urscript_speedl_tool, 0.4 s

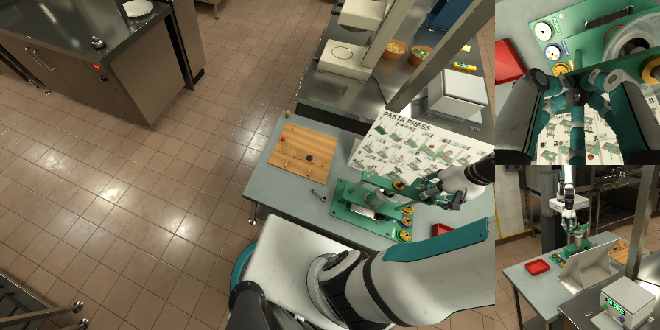R 613 626 224, 2 100 0, 10 0 99, 23, tips 0 -20 146, 19 -7 145, 11 16 146, -11 16 146, -19 -6 146. Base. Camera 890, 0 88 47, 100 0 0

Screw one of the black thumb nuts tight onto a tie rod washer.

speedl(in_tool([-0.001, 0.000, 0.002, 0.00, 0.00, 1.99]), a=5)
rq_move(241)
set_thumb([0.000, 0.000, 0.000])
set_index([0.001, 0.000, 0.004])
set_middle([0.002, 0.000, 0.003])
set_ring([0.000, 0.000, 0.000])
set_little([0.000, 0.000, 0.000])
set_base([0.000, 0.000, 0.000])
